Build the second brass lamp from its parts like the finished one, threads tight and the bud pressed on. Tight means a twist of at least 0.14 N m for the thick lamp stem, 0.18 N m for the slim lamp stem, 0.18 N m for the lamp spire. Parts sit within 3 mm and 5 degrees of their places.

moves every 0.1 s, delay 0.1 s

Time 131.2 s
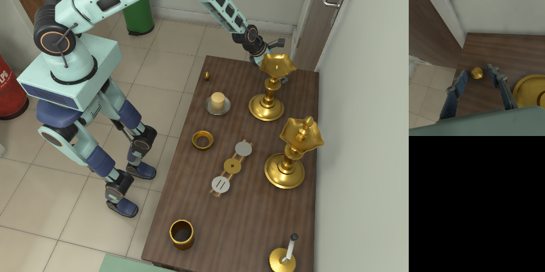C558 R578725468560579512520500402058e477605447

R500500500500500500460
R500500500500500500460
R500500500500500500466
hold
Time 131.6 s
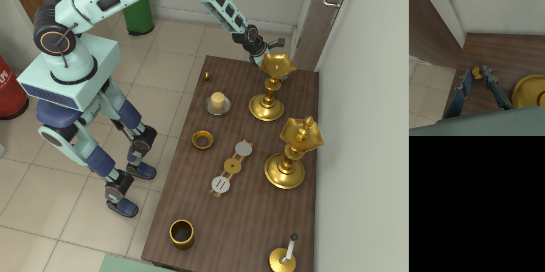C558 R578725468560579512520500402029e477606447

hold
hold
R500496500
R500491500
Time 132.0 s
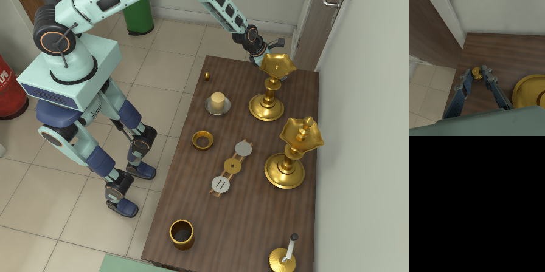C558 R578725468560579512520500402028e477606447

R500482499
R499475498
R498465497500501500500
R497457495500502500500
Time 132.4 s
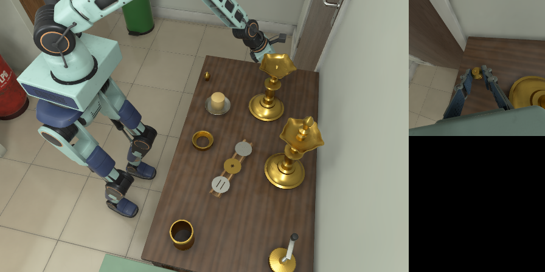C558 R577716467560579512520500402028e474598443

R497451493500503500500
R496448491500503501500
R496447490500503501500
R496445490501504500500e480471478
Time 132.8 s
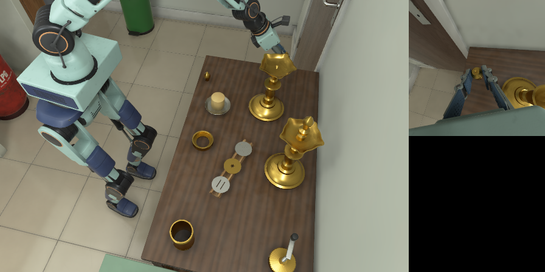C558 R576695464561579509516499401028e466583436

R495447490501504500500
R495447489500503500500
R493452485500503500500
R491459480500504500500
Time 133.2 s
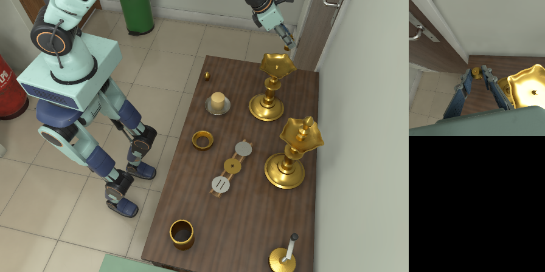C558 R573672459561579506510500401028e457573428

R488470474500504500500
R485480469500504500500
R482492462500504500500
R481502462500503500500
